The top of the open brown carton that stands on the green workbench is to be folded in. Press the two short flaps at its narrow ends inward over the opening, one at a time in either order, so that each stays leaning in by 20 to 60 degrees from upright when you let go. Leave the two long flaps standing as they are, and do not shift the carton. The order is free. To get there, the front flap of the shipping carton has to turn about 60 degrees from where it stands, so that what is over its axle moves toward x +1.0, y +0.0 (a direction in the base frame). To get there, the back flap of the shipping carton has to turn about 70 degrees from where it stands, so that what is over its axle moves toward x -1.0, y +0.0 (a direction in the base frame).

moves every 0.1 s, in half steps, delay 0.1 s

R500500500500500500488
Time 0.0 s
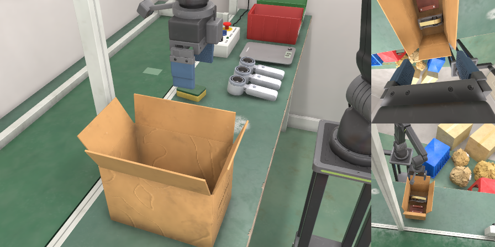C537 R501581400500600500535500594094

R507502498
R517508492500500500477
R525512486
R532514484500500500472
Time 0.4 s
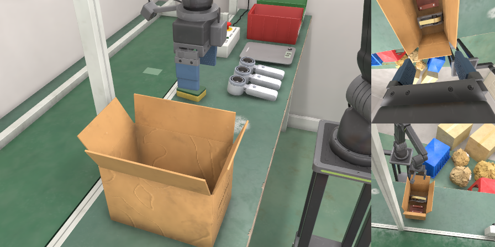C537 R504583399500600500535500594078

R537516481
R540520478500500500478
R542524477
R544528477500500500484
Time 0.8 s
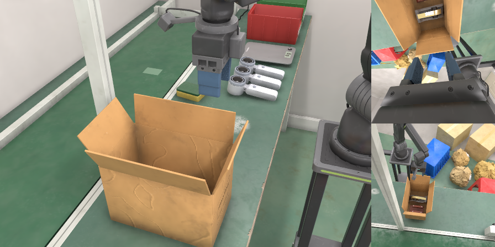C537 R513587394500600500535500594047

R544532477
R546536478500500500485
R543540479
R540546484501500498485
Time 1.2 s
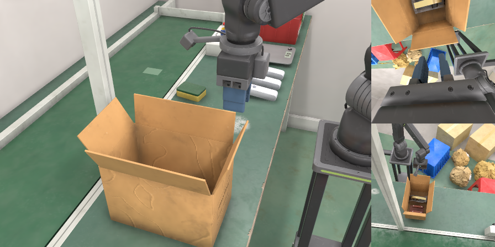C537 R522594390499600500535500594023

R532550488
R526552491498500499485
R521552491
R515552492
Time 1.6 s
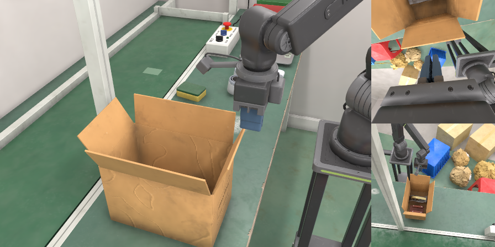C537 R529606387500600500535500594000

R508548494
R502544499
R500538500
R498532501
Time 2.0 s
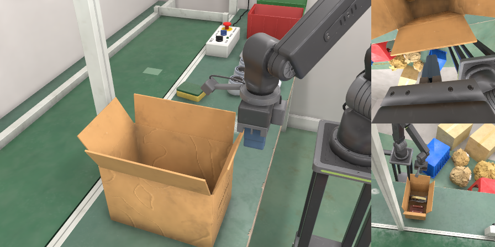C537 R530616386500600500535500594000

R498522501
hold
hold
hold
R493500502
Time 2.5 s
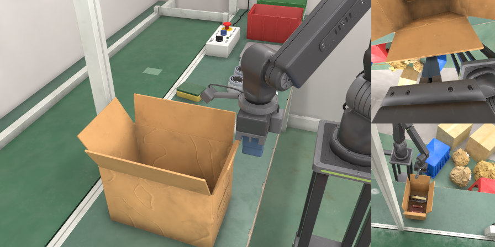C537 R529619386500600500535500594000

R486498506
R483496508
R482494505
R479494507
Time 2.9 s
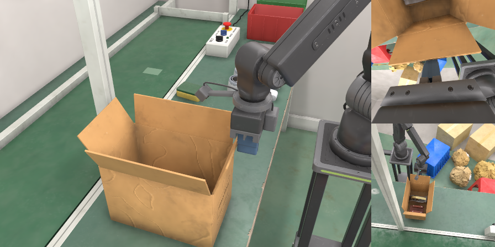C537 R526618388500600500535500594000

R476496510
R476498510
R477498508
R479498509
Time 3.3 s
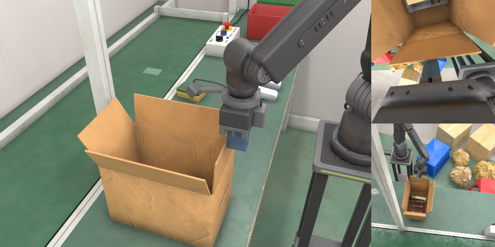C537 R522617389500600500535500594000

R479500509
R479502509
R479504509
R479506509
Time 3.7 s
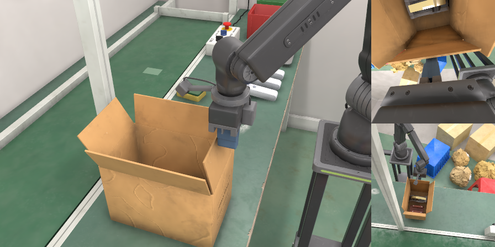C537 R517618391500600500535500594000

R479508507
R479508507
R481508507
R484512506
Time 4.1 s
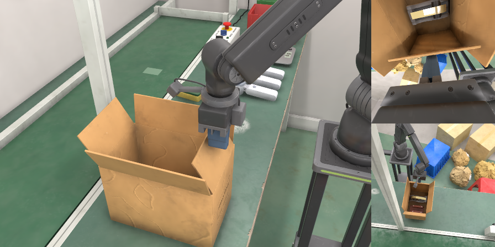C537 R512619393500600500535500594000

R484514506
R484514504
R486514504
R491514504
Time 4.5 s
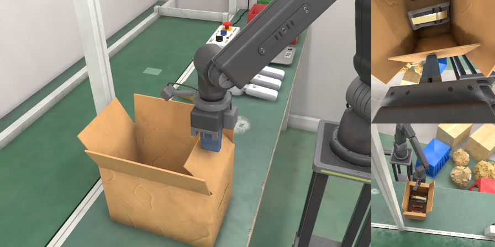C537 R509623394500600500535500594000

R493514502
R493510502
R495508503
hold
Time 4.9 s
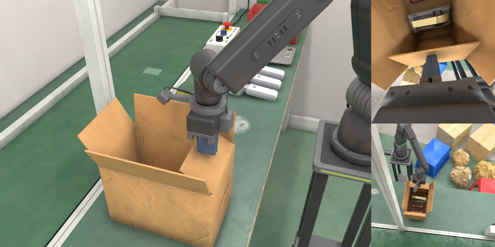C537 R507625395500600500535500594000

hold
hold
R504492499
R507482498
R509474496
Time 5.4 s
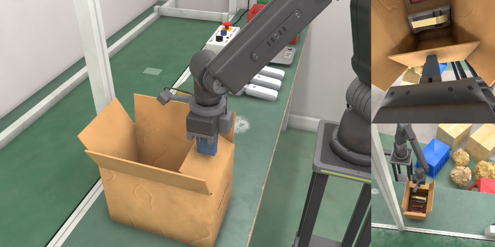C537 R508624395500600500535500594000

R507470496
R505466495
R503464497
R498466501
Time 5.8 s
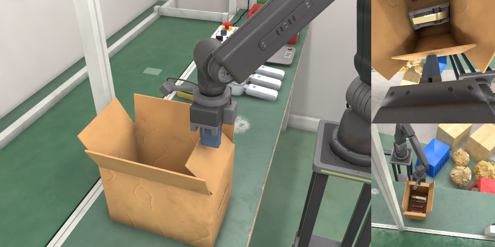C537 R509618394500600500535500594000

R495470505
R490476506
R490482506
R493490504
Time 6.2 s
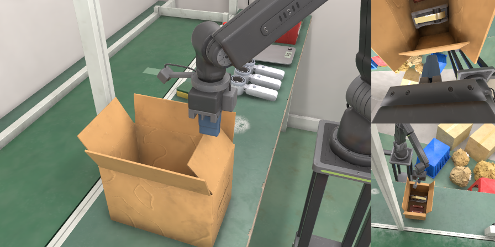C537 R508611395500600500535500594000

hold
R500500500
hold
R498500501
R486498504501500502500
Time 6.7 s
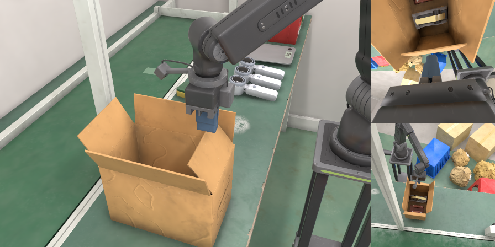C537 R507610395500600500535500594000

R474496509503500505500
R467494514502500507500
R461494514502500507500
R454496514503500505500
